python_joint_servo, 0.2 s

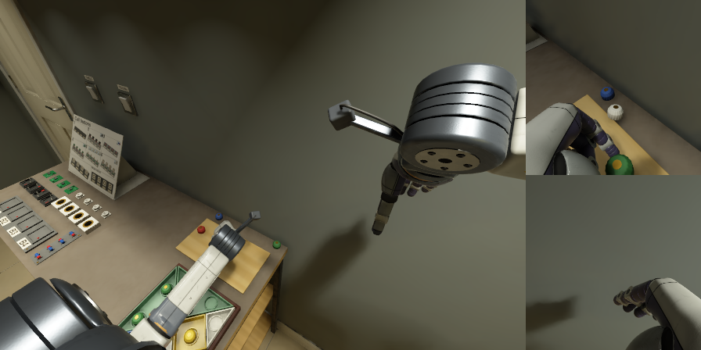R joints 115 20 -91 114 -101 93 -82, 469 5 467, 0 0 -100, 100 -9 0, 96, tips 15 -12 123, 21 106 124, 4 106 125, -13 107 122, -28 104 102. L joints -5 17 1 108 -14 -74 83, 497 370 77, 35 -13 -93, -35 -94 0, 12, tips 15 -29 124, 15 -68 125, 6 -44 66, -10 -40 59, -22 -41 53. Torso joints 827. Base. Camera 124 45 750, 67 40 -62, 51 -86 0
right.servo_j([2.012, 0.347, -1.580, 1.989, -1.770, 1.628, -1.429])
right.gripper.move(0.096)
right.move_thumb(0.015, -0.012, 0.123)
right.move_index(0.021, 0.106, 0.124)
right.move_middle(0.004, 0.106, 0.125)
right.move_ring(-0.013, 0.107, 0.122)
right.move_little(-0.028, 0.104, 0.102)
left.servo_j([-0.084, 0.290, 0.010, 1.886, -0.248, -1.286, 1.442])
left.gripper.move(0.012)
left.move_thumb(0.015, -0.029, 0.124)
left.move_index(0.015, -0.068, 0.125)
left.move_middle(0.006, -0.044, 0.066)
left.move_ring(-0.010, -0.040, 0.059)
left.move_little(-0.022, -0.041, 0.053)
torso.move(0.827)
base.move(0.000, 0.000, 0.000)

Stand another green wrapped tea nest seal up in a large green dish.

right.servo_j([2.012, 0.346, -1.581, 1.989, -1.771, 1.628, -1.429])
left.servo_j([-0.263, 0.336, 0.086, 2.022, -0.184, -1.256, 1.446])
left.gripper.move(0.000)
left.move_thumb(0.016, -0.039, 0.121)
left.move_index(0.016, -0.057, 0.122)
left.move_middle(0.006, -0.044, 0.064)
left.move_ring(-0.010, -0.041, 0.057)
left.move_little(-0.021, -0.041, 0.052)
